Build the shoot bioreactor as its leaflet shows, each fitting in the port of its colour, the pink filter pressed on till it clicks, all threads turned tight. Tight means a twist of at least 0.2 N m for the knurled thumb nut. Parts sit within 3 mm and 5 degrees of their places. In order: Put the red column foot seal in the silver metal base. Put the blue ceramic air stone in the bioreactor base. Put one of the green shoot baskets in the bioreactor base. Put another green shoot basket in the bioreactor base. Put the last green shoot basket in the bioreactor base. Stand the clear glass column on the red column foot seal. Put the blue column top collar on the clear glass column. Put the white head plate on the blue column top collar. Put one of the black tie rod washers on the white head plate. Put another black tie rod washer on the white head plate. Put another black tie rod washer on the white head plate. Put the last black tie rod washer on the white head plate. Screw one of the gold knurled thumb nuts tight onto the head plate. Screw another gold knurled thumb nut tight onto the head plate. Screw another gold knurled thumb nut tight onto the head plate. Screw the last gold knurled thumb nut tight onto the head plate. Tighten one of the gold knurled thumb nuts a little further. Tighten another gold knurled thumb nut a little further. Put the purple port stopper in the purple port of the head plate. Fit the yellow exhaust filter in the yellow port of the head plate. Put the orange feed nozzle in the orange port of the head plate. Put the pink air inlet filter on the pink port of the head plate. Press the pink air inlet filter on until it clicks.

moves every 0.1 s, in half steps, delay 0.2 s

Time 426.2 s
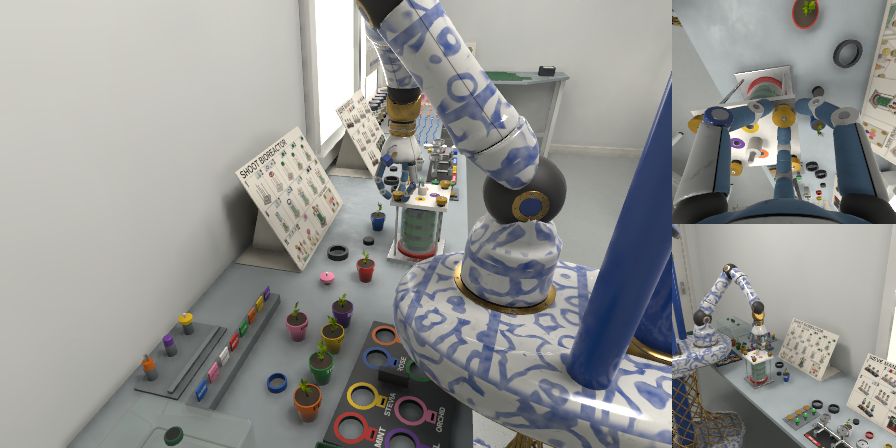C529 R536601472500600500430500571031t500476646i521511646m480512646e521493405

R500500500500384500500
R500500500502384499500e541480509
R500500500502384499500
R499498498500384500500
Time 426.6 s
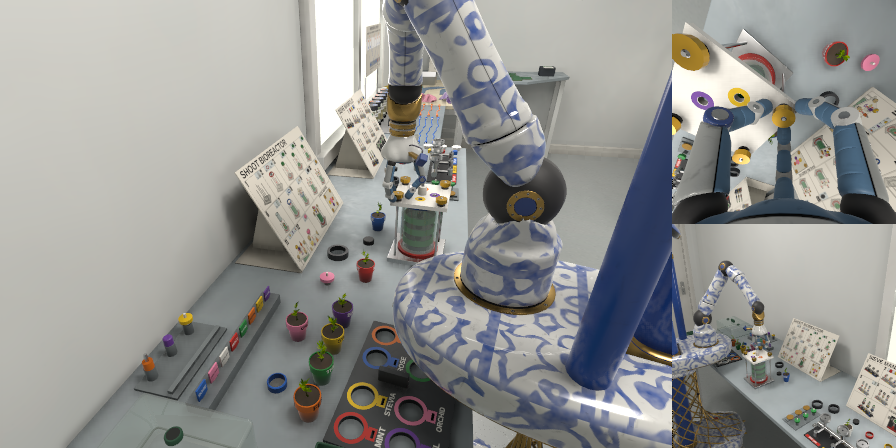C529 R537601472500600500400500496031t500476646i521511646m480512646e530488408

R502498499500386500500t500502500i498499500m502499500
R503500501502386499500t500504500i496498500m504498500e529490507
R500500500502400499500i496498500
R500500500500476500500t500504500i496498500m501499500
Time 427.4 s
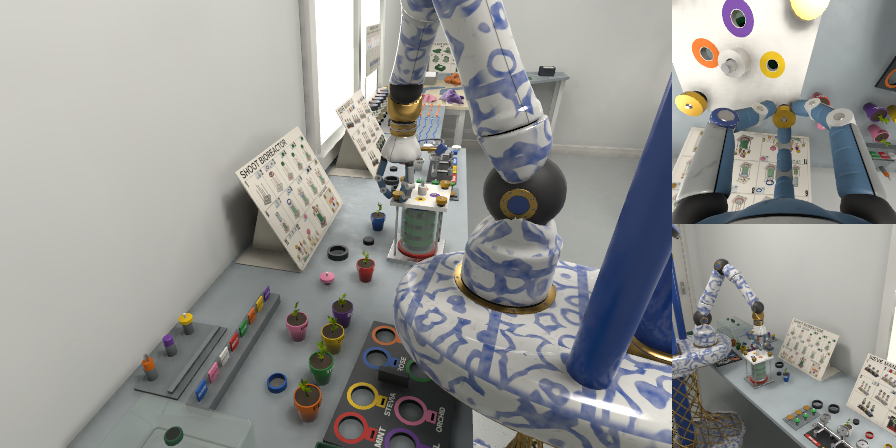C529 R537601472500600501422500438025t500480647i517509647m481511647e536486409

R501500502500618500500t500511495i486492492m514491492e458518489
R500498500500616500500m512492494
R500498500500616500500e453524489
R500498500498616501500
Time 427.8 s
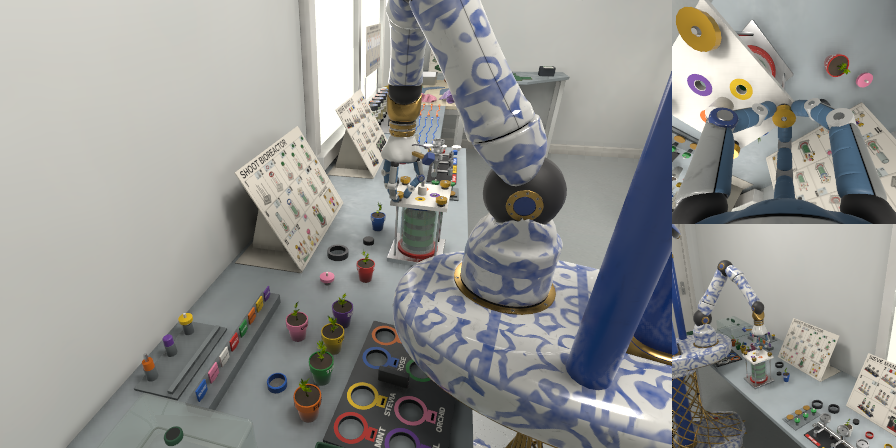C529 R536601472500600501401500517021t500481646i516508646m485510646e528489407

R500498500500616500500e450530491
R500500500500616500500m511491494
R500498500500616500500e448538492
R500498500499616503500
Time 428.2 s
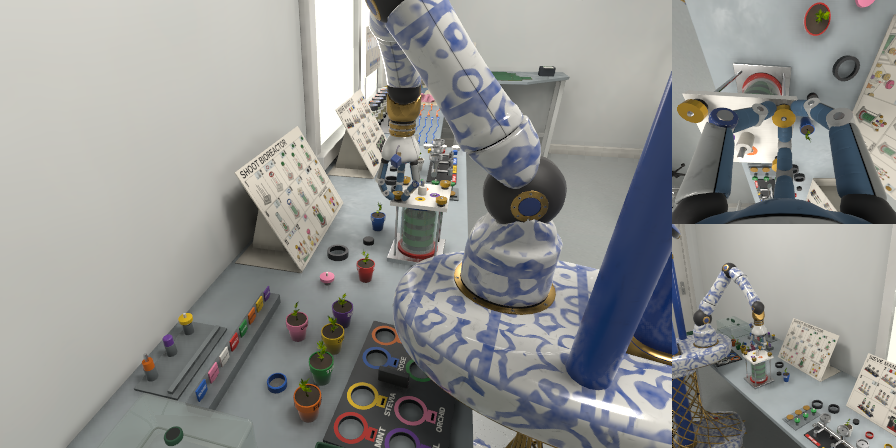C529 R537601472500600500447500585021t500481646i517508646m485510646e518495405

R500500500498616501500e451542494
R502500499500616500500
R500498500500616500500e454548495
R502498499500616500500
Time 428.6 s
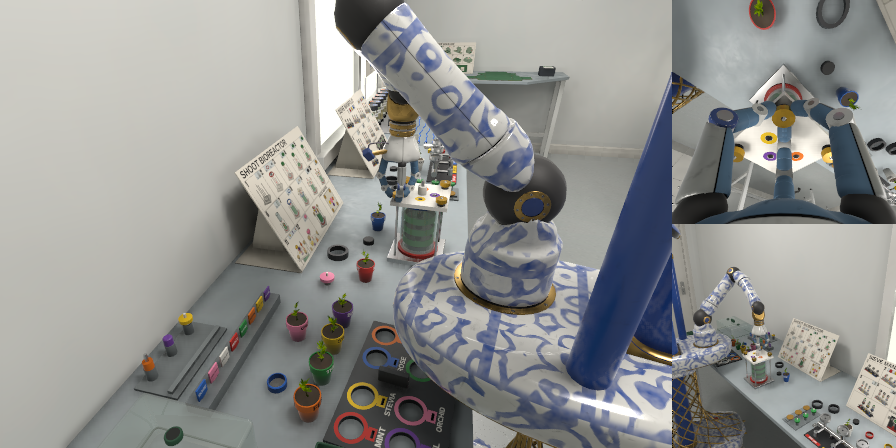C529 R537601472500600500517500599021t500481646i516508646m484510646e510502404

R500500500498616501500e459548500
R500498500500616500500
R502498499500616500500e468546499
R501500497500616500500
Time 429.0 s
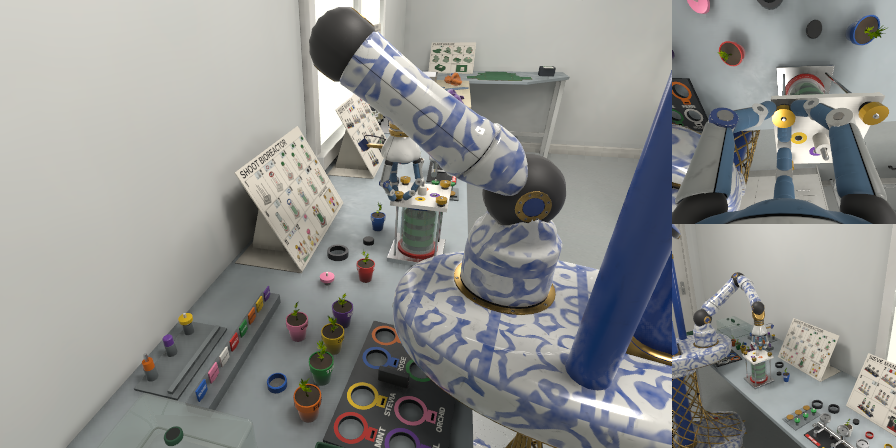C529 R537601472500600500589500545021t500481646i516508646m484510646e499514403

R499500498500618500500e474546503
R501498497500618500500
R499498498500616500500e480542504
R500498500498616501500e481542506
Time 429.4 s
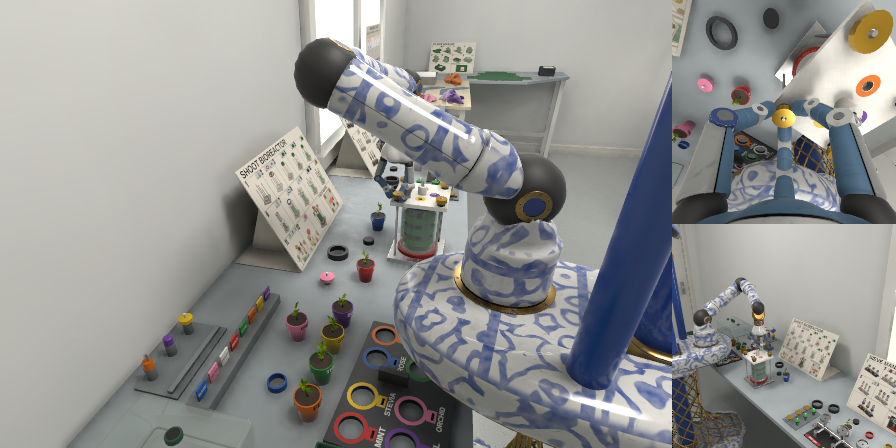C529 R537601472500600500593500463021t500481646i517508646m485510646e494523404

R502498499500608500500
R502500499500570500500
R502498499500528500500i487494494m510491494
Rt500508496i489495495m508492495
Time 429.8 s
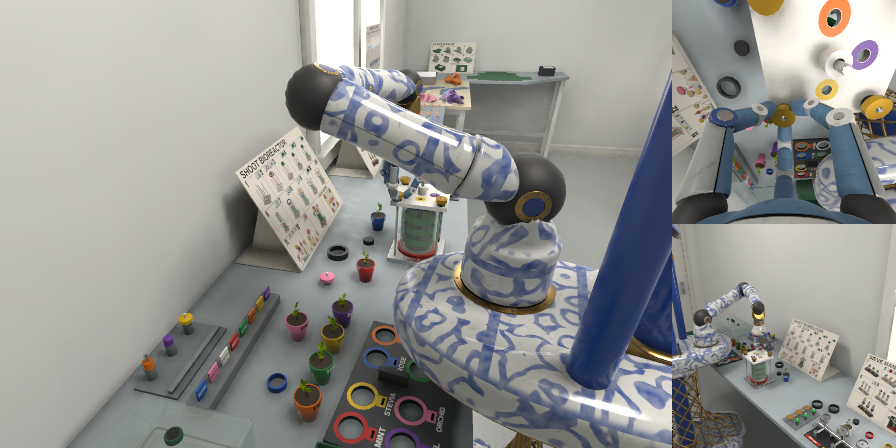C529 R537601472500600500550500413021t500481646i517508646m485510646e491529405

Rt500507497i492496496m506493496
hold
Ri492496497
R499498498m507494496
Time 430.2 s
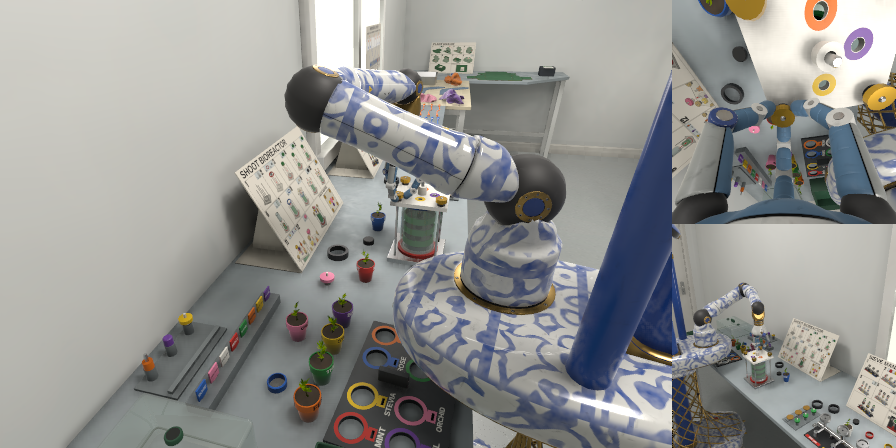C529 R537600472500600500545500411022t500480646i517508646m484509646e491530405

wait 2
Rt500506498i494497497m505496497
Rt500502499i498499499m502498499
Rt500499500i501500500m499500500
Rt500499500i501501500m499501500
R500498500t500498500i501501500m498501500
Ri502501500m498501500
Ri501501500
Ri502502500m498501500
R500500500500492500500e498504501
R500500500500454500500i501502500m499501500e504490498
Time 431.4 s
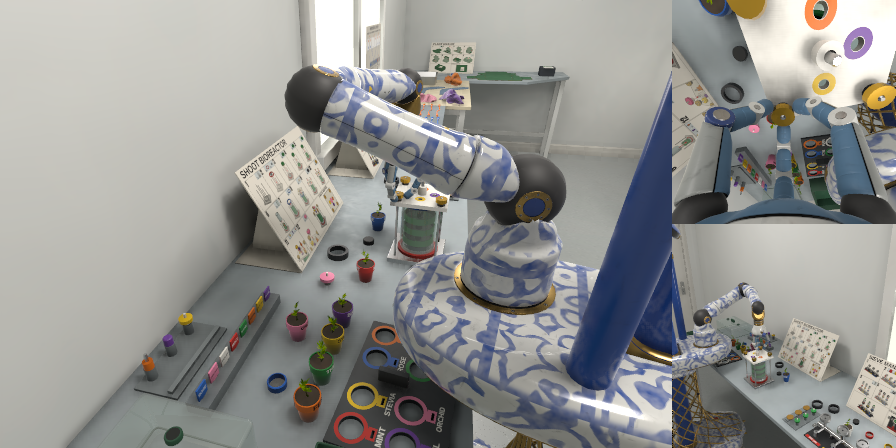C529 R537600472500600500545500411028t500477646i520509647m481510646e491530404

R500500500500410500500t500499500m499501500
R500498500500388500500e518460495
R500498500501384502500
R500500500500384500500e520458496
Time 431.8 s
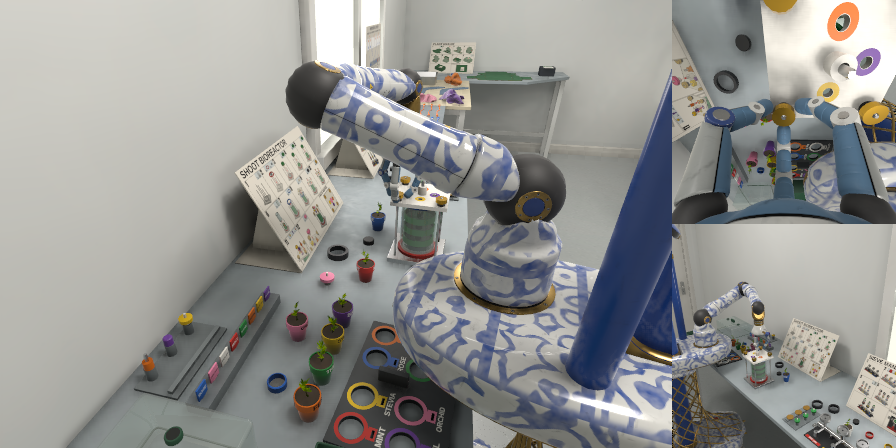C529 R537600472500600500571500429030t500477646i521511647m480511646e492527404

R500500500502384499500
R498498501502384499500e525458496
R500498500500384500500
R501500502500384500500e532456501
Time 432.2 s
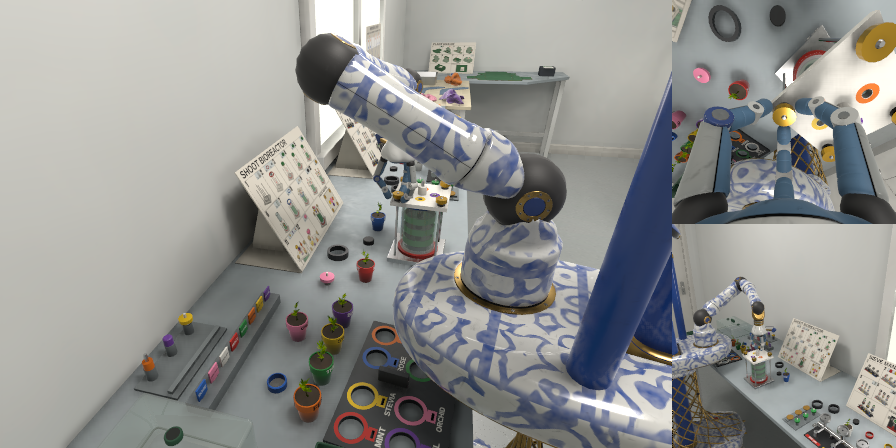C529 R536600472500600500599500515031t500476646i521511647m480512646e498516403

R501500502500384500500
R500498500500384500500e537456501
R500498500500384500500
R500500500500384500500e543456504
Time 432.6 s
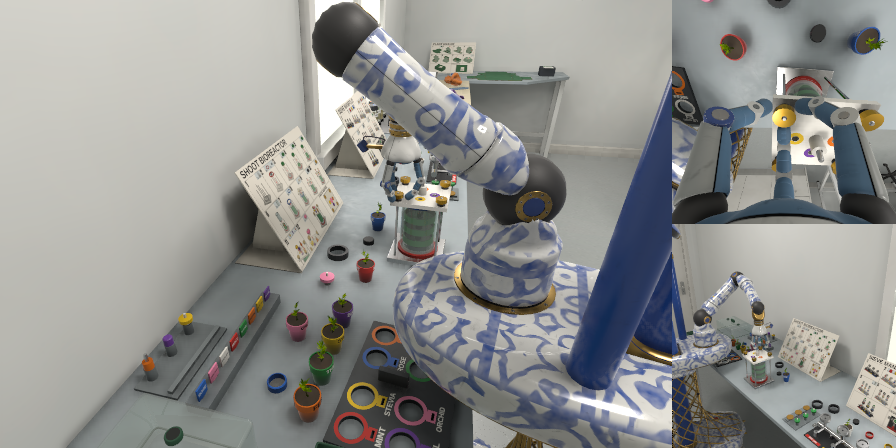C529 R537601472500600500555500583031t500476646i521511647m480512646e505506403

R500500500500384500500
R500498500502384499500e546462505
R500498500502384499500
R500500500500384500500
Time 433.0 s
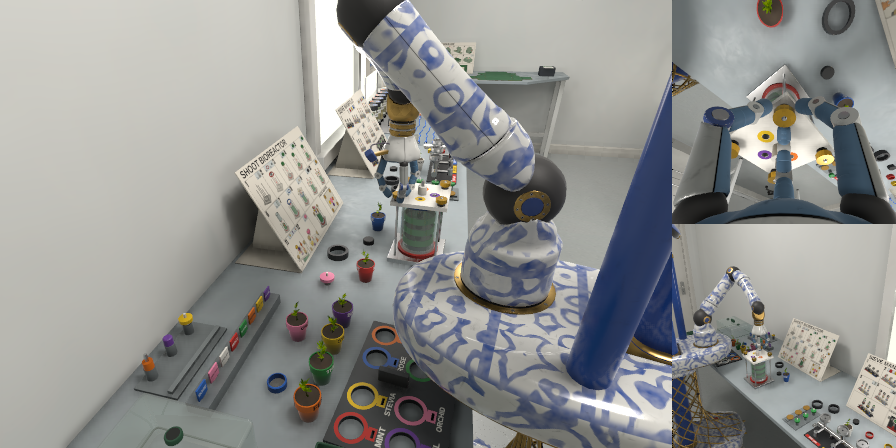C529 R537601472500600500475500597031t500476646i521511647m480512646e515497404

R500500500500384500500e549470510
R500498500500384500500
R499500498500384500500
R500500500500384500500e542480511
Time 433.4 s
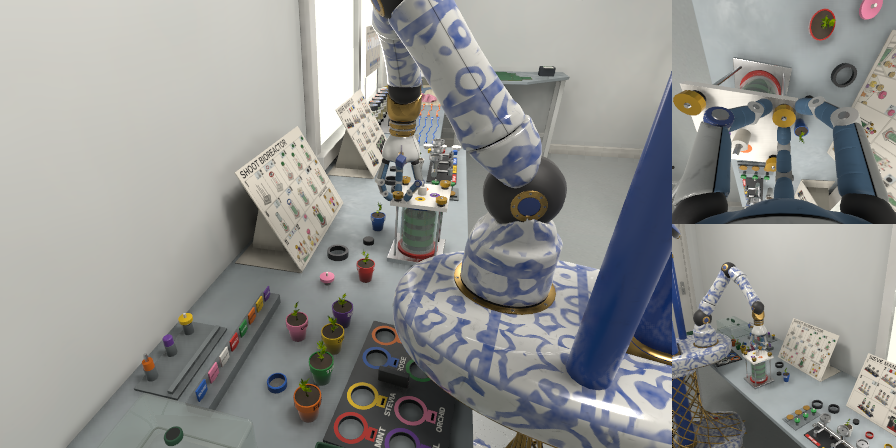C529 R537601472500600500411500546031t500476646i521511647m480512646e525491406

R501500502502384499500
R500500500502384499500
R502500499500384500500t500502500i497499500m502499500e534488509
R502498499500384500500t500505500i495498500m504498500
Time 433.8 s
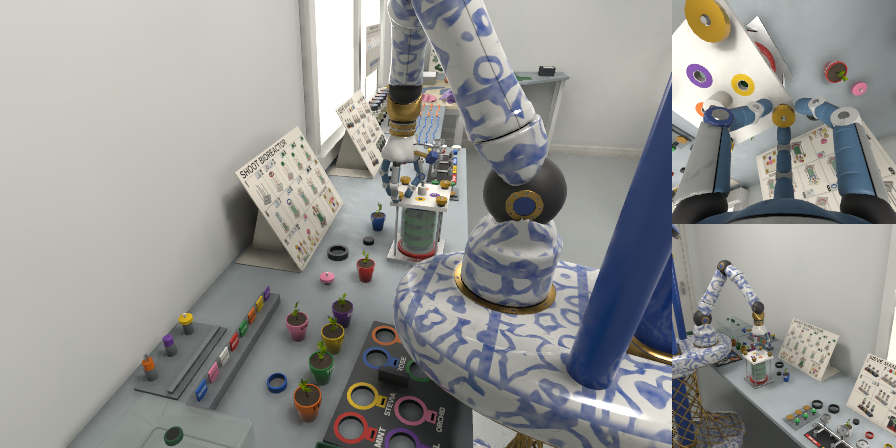C529 R536601472500600500403500475031t500476646i521511647m480512646e532488408

R500498500502400499500
R500500500500478500500t500505500i495497500m504498500
R500500500500562500500t500499500i495497500m500500501e479506495
R497500499500606500500t500503498i495497497m505497497
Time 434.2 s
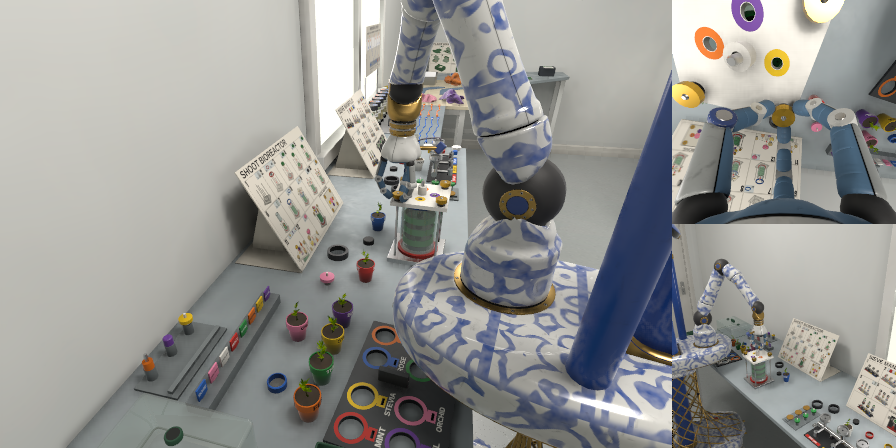C529 R537601472500600501454500411024t500480647i517510647m482510647e539485410

R499500498500616500500t500508496i490495494m510493494
R500500500498618501500t500512495i485494492m514491492e461516491
R501500502498618501500i486495493
R498498501500616500500t500510496m513491493e453520489
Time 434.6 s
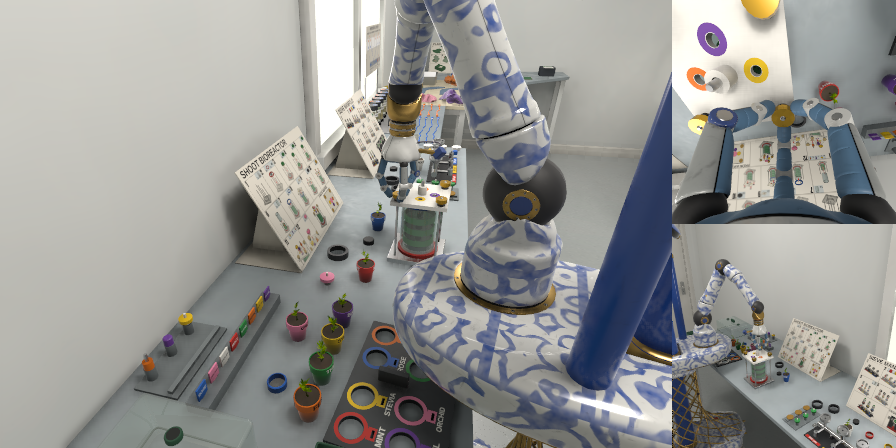C529 R537601471500600500406500465022t500481646i516508646m483510646e532488408

R500498500500616500500
R500500500500616500500e450526488
R501500502500616500500
R501498502500616500500e448534492
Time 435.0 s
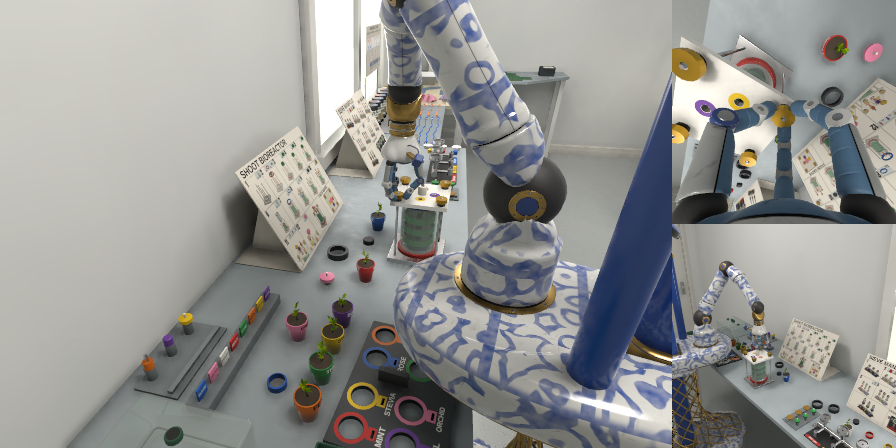C529 R536601471500600500407500537021t500481646i516508646m483510646e525491406

R501498502498616501500
R500500500498616501500e451540493
R502500499500616500500
R502498499500616500500e453546494
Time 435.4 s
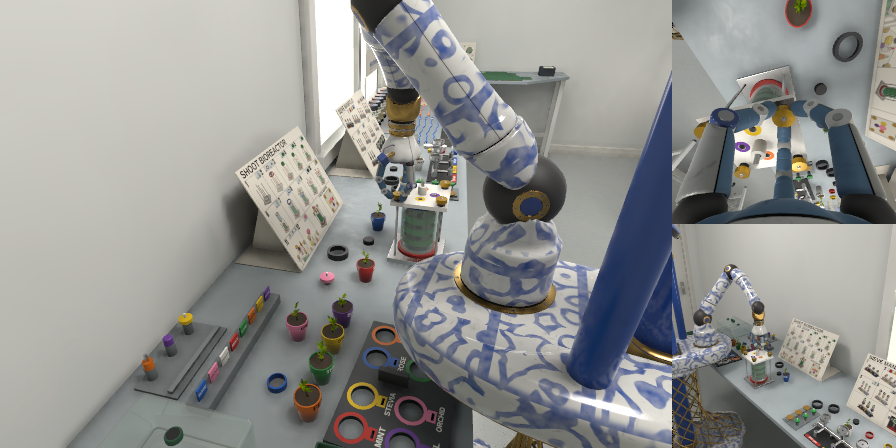C529 R536601472500600500475500597021t500482646i516508646m483510646e512500404

R502498499500616500500i485495493
R502500499500616500500e458548498
R502500499500616500500
R502500499500616500500e464548501
